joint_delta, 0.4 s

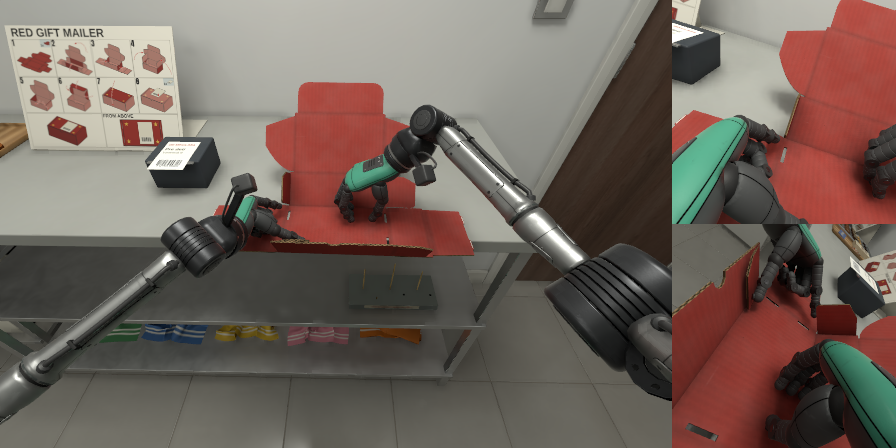R joints 64 15 -43 58 75 -80 -59, 596 -52 897, 2 0 -100, 11 99 0, 28, tips 14 25 124, 21 67 125, 4 70 125, -13 70 122, -27 73 109. L joints 28 39 -37 111 16 -49 97, 565 94 907, 36 -68 -64, -88 -47 0, 70, tips 17 10 123, 15 -106 124, 6 -43 75, -10 -40 66, -21 -39 60. Torso joints 265. Base. Head 0 38. Camera 127 0 1324, 72 0 -69, 0 -100 0

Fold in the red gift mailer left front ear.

R491496500483502510485501t501499501i500502500m500500501r500500500l500500500 L518554517488578527473503t499503499i500499500m500500500r500500500l501501500 T499 B500500500
